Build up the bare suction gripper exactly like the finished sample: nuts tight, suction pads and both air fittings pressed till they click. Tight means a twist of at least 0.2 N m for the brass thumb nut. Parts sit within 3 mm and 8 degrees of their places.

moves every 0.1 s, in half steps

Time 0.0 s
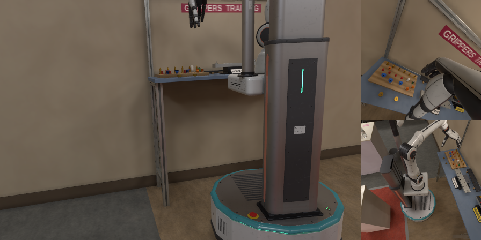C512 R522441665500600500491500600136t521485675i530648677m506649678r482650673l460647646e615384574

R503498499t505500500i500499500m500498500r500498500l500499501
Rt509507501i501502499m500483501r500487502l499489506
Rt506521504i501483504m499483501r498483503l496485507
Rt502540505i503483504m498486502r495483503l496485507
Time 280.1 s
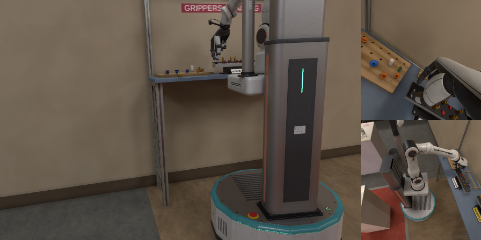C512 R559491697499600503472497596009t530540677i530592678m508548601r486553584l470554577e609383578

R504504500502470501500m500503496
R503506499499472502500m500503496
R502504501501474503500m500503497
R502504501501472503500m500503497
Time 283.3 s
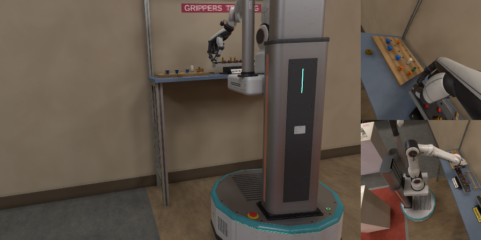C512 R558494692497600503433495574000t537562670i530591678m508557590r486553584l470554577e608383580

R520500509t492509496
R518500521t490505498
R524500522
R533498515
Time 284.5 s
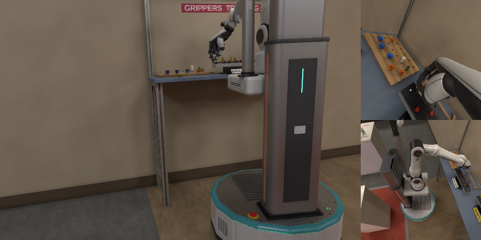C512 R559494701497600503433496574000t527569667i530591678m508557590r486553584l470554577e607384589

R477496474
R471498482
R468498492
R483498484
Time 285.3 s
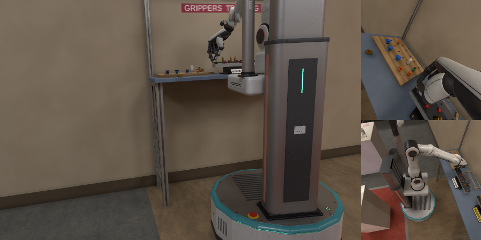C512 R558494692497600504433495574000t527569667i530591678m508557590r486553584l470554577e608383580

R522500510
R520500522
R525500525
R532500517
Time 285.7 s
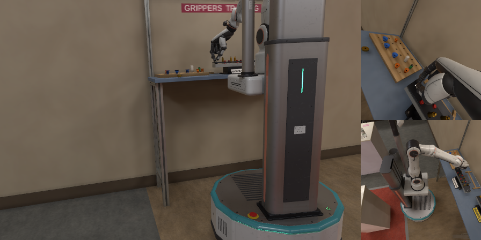C512 R563494696497600503433496574000t527569667i530591678m508557590r486553584l470554577e608383583

R535498507
R518500512
R496498529
R487500529
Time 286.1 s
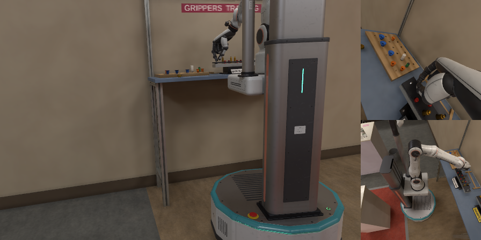C512 R564494701497600503433496574000t527569667i530591678m508557590r486553584l470554577e608384586

hold
hold
hold
R486496509
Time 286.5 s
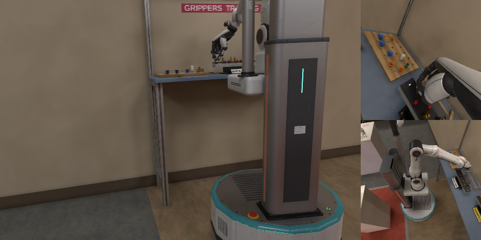C512 R564494701497600503433496574000t527569667i530591678m508557590r486553584l470554577e607384588

R474496515
R476498503
R484498483
R483498473
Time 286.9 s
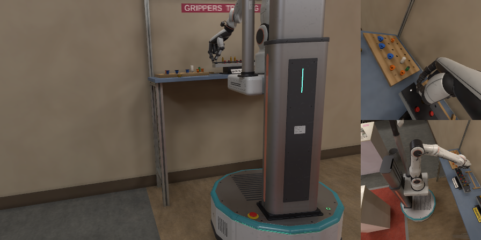C512 R559494701497600503433496574000t527569667i530591678m508557590r486553584l470554577e607384589

R475498475
R469498486
R471496491
R490500481
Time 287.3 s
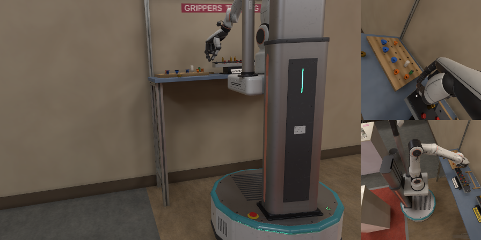C512 R553494698497600503433496574000t527569667i530591678m508557590r486553584l470554577e606384587

R514500465
R530500464
R531498476
R525500495
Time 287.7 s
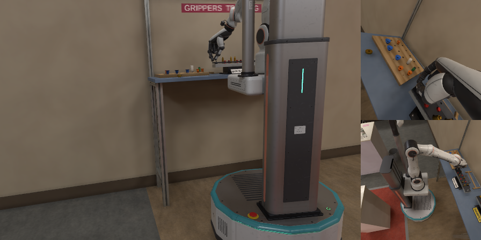C512 R558494692497600504433495574000t527569667i530591678m508557590r486553584l470554577e608383580

R518500514
R514500521
R513500518
hold
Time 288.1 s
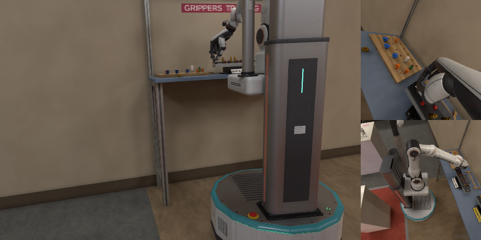C512 R561494696497600503433496574000t527569667i530591678m508557590r486553584l470554577e608383583

R504498502
hold
hold
Rt494469509i504505500m499499546r500504509l501501505
Rt495467509i504510500m501537584
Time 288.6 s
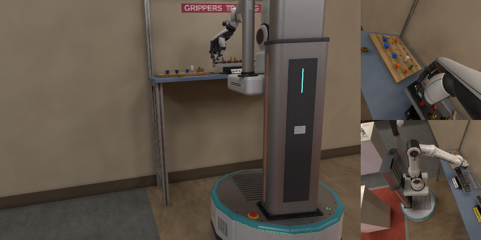C512 R561494696497600503433496574000t525555672i532594678m507551615r486555588l470554580e608383583

Rt496467507i503513500m501547577
Rt498474502i501515500m502547538r500501502l500500502
Rt499477501i500517500m501532509r499500501l500500502
Rt500480500i500519500m500521504
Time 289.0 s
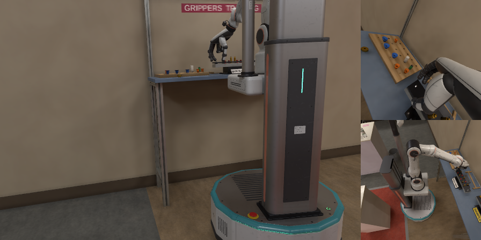C512 R561494696497600503433496574069t521520677i534614678m509608676r486557593l470554583e608383583

Rt500483500i500519500m500522503l500501502
Rt500481500i500518500m500521501
Rt500481500i500513500m500522500
Rt500505501i500497500m500494500
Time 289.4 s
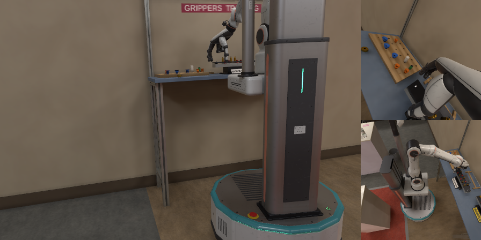C512 R561494696497600503433496574116t521497677i534635678m509635678r485557594l469555585e608383583

R496498500498494499500t500513500i500489500m500489500
R487498502498488499500t500511500m500489500
R483498502498486499500t500507499i500490499m500494499
R486496501498488499500t500509500i500489500m500490500
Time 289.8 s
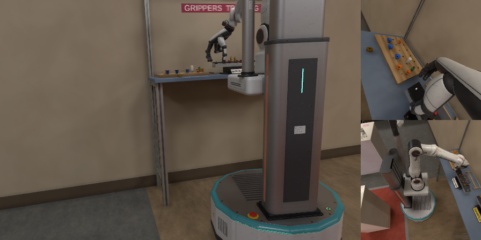C512 R558494696498600502427497568086t522512677i534620678m509620678r485557594l469555585e607384586

R491496500498492499500t500510500i500488500m500488500
Rt500510500i500488500m500488500
Rt500509500i500488500m500487500
Rt500509500i500488500m500487500
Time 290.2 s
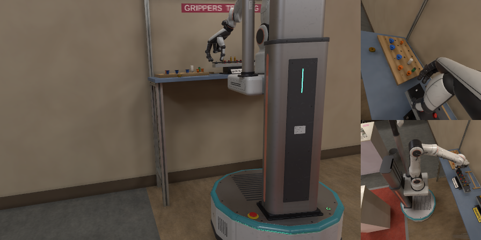C512 R557494696498600501425498566058t522525677i534604678m509604678r485557594l469555585e607384587

Rt500509500i500488500m500487500
Rt500510500i500489500m500494500
Rt500510500i500495500m500494500
Rt500501499m500498499
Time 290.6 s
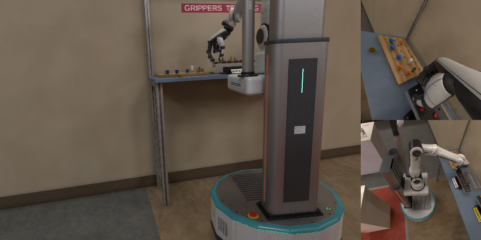C512 R557494696498600501425498567036t522536677i534593678m509593678r485557594l469555585e607384587

Rt501512497i499493498m500491497r500501498l501501498
Rt500503500i500498500m500499500r501500500l501500500
Rr500500501
Rt499499501
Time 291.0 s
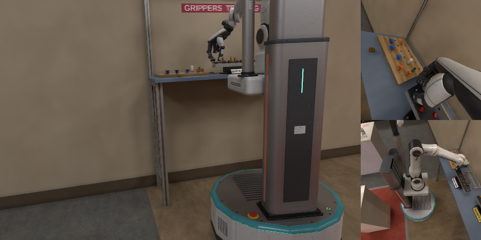C512 R557494696498600501425498567030t522540676i533591678m509591678r486557594l470555585e607384587

Rt500509498i500496499m500496499r500500498l500500499
Rt500501500i500501500m500501500r500501500l500501500
Ri500501500m500501500r500500501l501500500
Rr500500501l500500501
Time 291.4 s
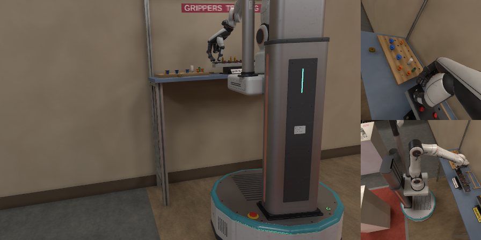C512 R557494696498600501425498567028t522542676i534591678m509591678r486557594l470555585e607384587

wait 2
R503500499
R503502499
R501502498
R501502498
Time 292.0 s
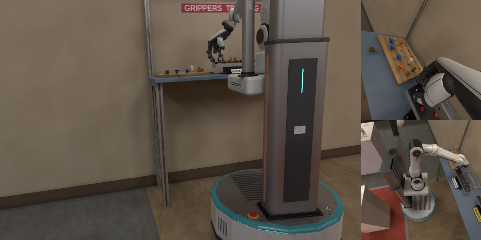C512 R557494696498600501425498567029t521541677i534591678m509591678r486557594l469555585e607384587

R501504498
R501506498
R501498498
hold
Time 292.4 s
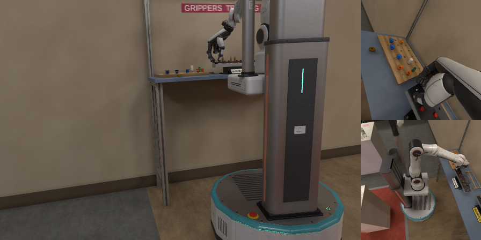C512 R557494696499600501425498567029t522541676i534591678m509592678r486557594l469555585e607384587

hold
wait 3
R504498497t500505500i500496500m500495500
R505496496
Rt500505500i500495500m500495500
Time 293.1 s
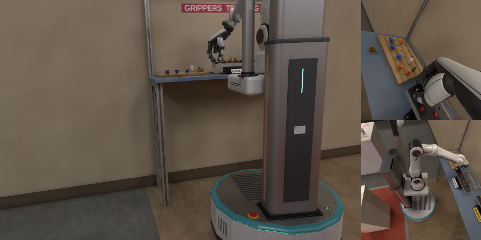C512 R558494696498600501425498567022t522545677i534588678m509588678r486557594l469555585e607384587

Rt500504500i500495500m500495500
Rt500504500m500495500
R503498499500502500500t500504500i500495500m500495500
R503498499500516500500t499504500i500495500m500495500
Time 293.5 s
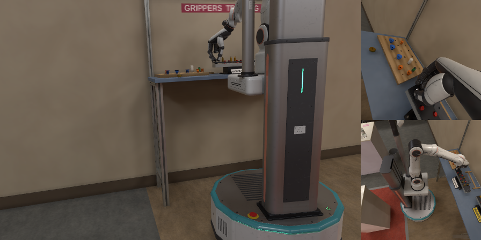C512 R558494696498600501426498567012t522549677i534583678m509582678r486557594l469555585e607384587

R501500498500530500500t499504500i500495500m500495500
R501500498500538500500t500504500i500495500m500495500
R501498498501536498500t500504500i500495500m500495500
R500498500501534498500t500504500i500495500m500496500
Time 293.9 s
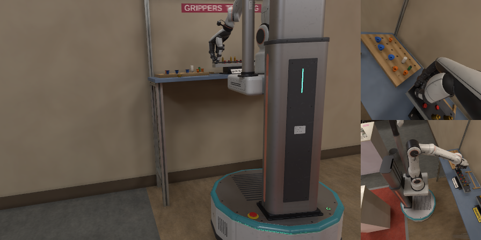C512 R558494696499600501445499583001t521554677i534577678m509576678r486557594l469555585e608383582

R498498499501532498500t500504500i500496500
R500498500500530500500t500504500
R500498500500530500500t501506498i499497499m500497499r500500499l501500499
R500498500501530498500r500500497l501500498
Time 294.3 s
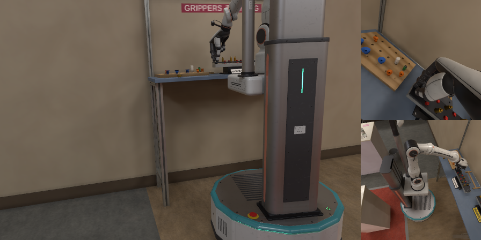C512 R558494696498600500466499594000t521557677i534573678m509573678r486557594l470555585e608383580

R500498500501530498500t501507498i499497499m500496499l501501497
R500498500501530498500m500497499r500501497
R500500500501532498500
R500500500501536498500i500498499l500500499
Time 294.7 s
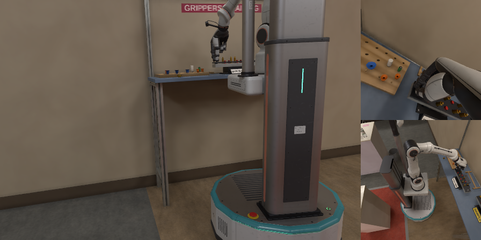C512 R558494696499600501489499599000t521557677i533572678m509572678r486558590l470556582e608383580

R502498501501538498500i500497499
R502498501501538498500m499497499
R502500501499538497500t501504499i500499500m500498499r500500498l500500499
R500500500499538497500m500498499r500500497l500500498
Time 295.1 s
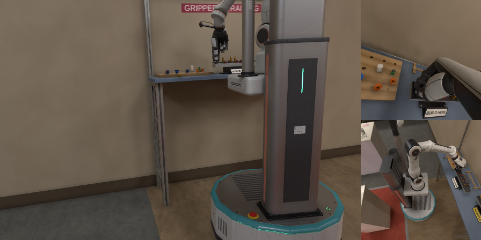C512 R558494696499600502517499598000t521557677i534571678m509571678r486558590l470556581e606383582

R500498500499530497500t501507498i499498499m500497498
Rt501504498i499499499m500498499
R502500501500502500500t501504499r500501499l501500499
R503500499500500500500i500499500
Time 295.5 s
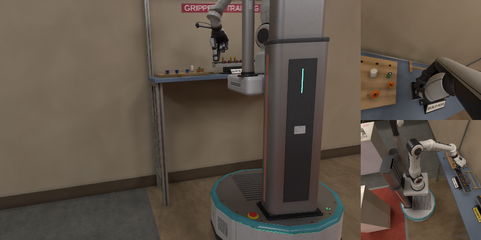C512 R558493696500600502530498595000t521557676i533572677m509571678r486558587l469556579e604384585

R503500499l501501499
Rt500502499i500500501m500500499
Rt500494500i501509501m500509500r499499503l500500502
Rt500486500i500510499m500515501r500498505l500499505
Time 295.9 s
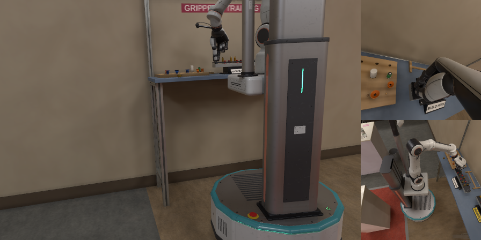C512 R558493696500600502530498595000t521557676i534573679m509573677r486558587l470557579e604384585

Rt500483500i500519500m500520501r500498505l500498506
Ri500515500r500500503
Rr500500502
Rr500501502
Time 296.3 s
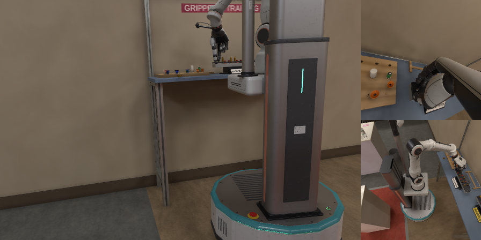C512 R558494696500600502530498595031t521540676i534592678m509593678r486557592l470555585e604384585

hold
hold
hold
R501494498
R501488498
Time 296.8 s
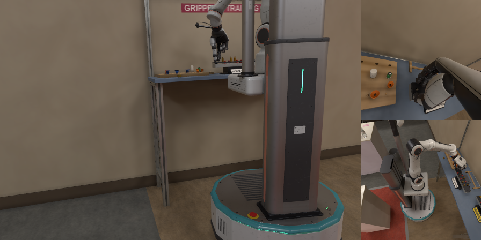C512 R558493696500600502530498595032t521539676i534593678m509593678r486557594l470555585e604384585

R503478499
R503472499
R503474499
hold
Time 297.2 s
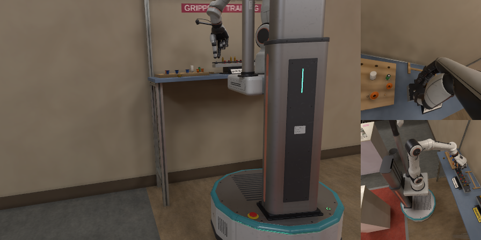C512 R558488696500600502530498595032t521539676i534593678m509593678r486557594l470555585e606384583

R500496500
hold
hold
R503498499500494500500t500501500i500499500m500499500
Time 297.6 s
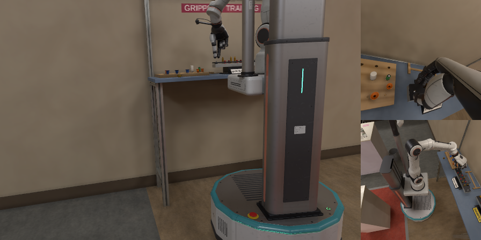C512 R558488696500600501530498595032t521539676i534593678m509593678r486557594l470555585e606384583

R503498499500486500500
R503500499500474500500
R503500499499468502500
R504498497501470503500
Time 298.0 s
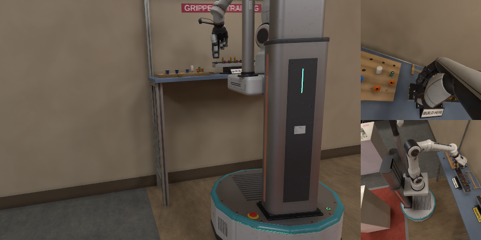C512 R558488696500600501511499599030t521540676i534592678m509592678r486557594l470555585e607383581

R503498499502476501500
R503500499502480501500
R501500498502480501500
R503498499502480501500
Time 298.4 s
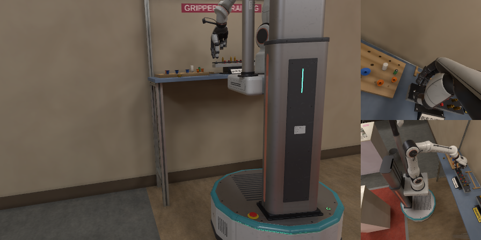C512 R558489696500600502494498600030t521540676i534592678m509592678r486557594l470555585e609383578

R503498499499478502500
R503500499499478502500
R503498499502480501500
R501500498500480500500
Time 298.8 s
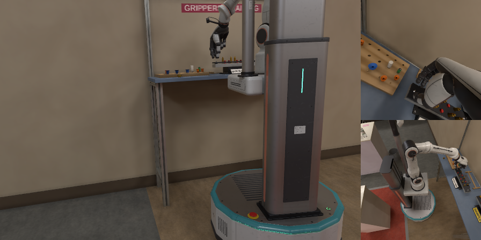C512 R558489696500600502478498598030t521540676i534592678m509592678r486557594l470555585e609383577

R501500498499480502500
R502498501501480503500
R503498499502480501500
R503500499500480500500
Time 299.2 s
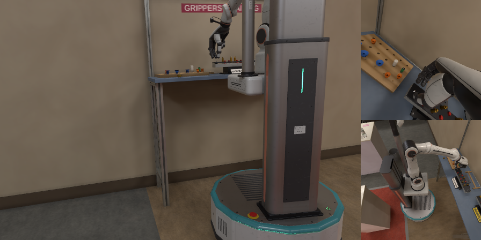C512 R558489696500600502463498593030t521540676i534592678m509592678r486557594l470555585e609383577

R503500499499480502500
R503500499499478502500
R503500499500478500500
R501500498500480500500
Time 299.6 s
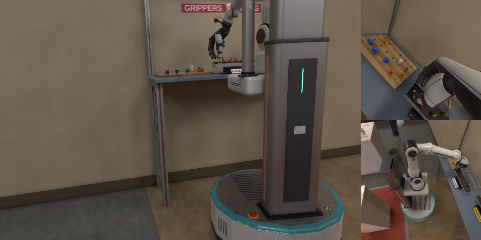C512 R558489696500600501449499586030t521540676i534592678m509592678r486557594l470555585e609383579

R501498498500480500500
R501498498499480502500
R503500499499478502500
R503502499500472500500
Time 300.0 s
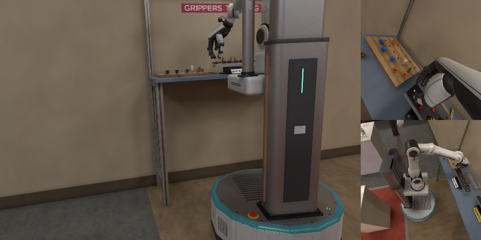C512 R558489696499600501435499576030t521540676i534592678m509592678r486557594l470555585e608383581

R503504499500470500500
R502514501499478502500
R503526499499490502500
R503520499
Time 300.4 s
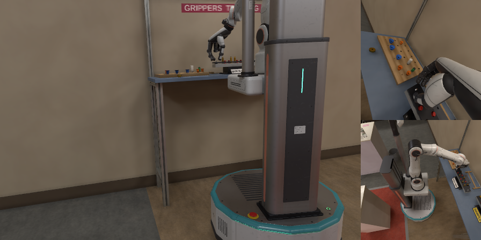C512 R558493696499600501425499567030t521540676i534592678m509592678r486557594l470555585e607384586

hold
hold
hold
R501502498502498501500t500505500i500494500m500494500
R499502497
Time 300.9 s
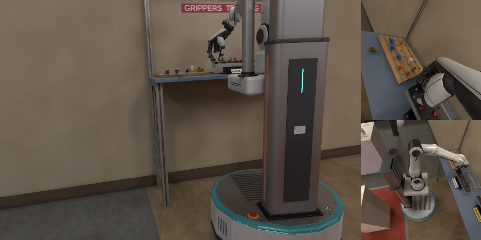C512 R558493696499600501425498566029t521541676i534591678m509591678r486557594l470555585e607384586

Ri500494499m500494499
R501500498t500504500i500494499m500494499
Rt500504500i500495500m500494500
R501498498500502500500t500504500
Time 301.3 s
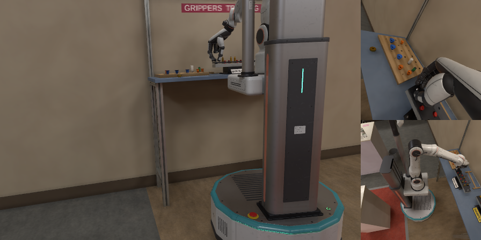C512 R558494696498600501425498566014t522547677i534582678m509583678r486557594l470555585e607384587

R501498498500516500500t500504500i500496500m500495500
R501498498500530500500t500504500i500495500m500494500
R503498499500538500500t500504500i500495500
R501498498501538498500t500504500i500495500m499495500
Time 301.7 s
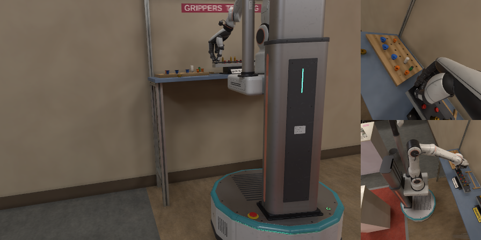C512 R558494696498600501439498579004t522552677i534577678m509576678r486557594l470555585e608383583

R500498500501534498500t500504500i500496500
R500498500502530501500t500504500m500498500
R501498498502528501500t499504500
R501500498501528498500i499499500
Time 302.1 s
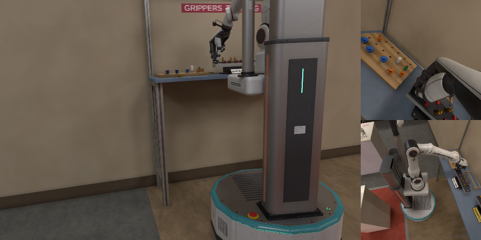C512 R558494696498600501460498592000t522556677i534574678m509573678r486557594l470555585e608383580

R500500500501528498500t500505498i499496499m500497498r500500499l501501499
R500498500501530498500r500500497l501501498
R501498498501532498500t501506498i499496499m499496499l500501497
R500498500501534498500r500500497
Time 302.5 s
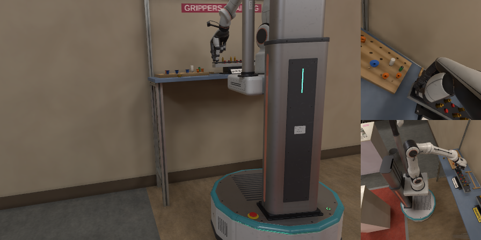C512 R558494696499600502482498598000t521557676i534571678m509572677r486557592l470556583e608383579

R502498501498536499500t501503500i500499500m500498500r499501497l500500497
R502498501498538499500t501503499r499501497
R503500499501538498500t501504499i500498499r500501497l501501497
R503500499501538498500m500498499
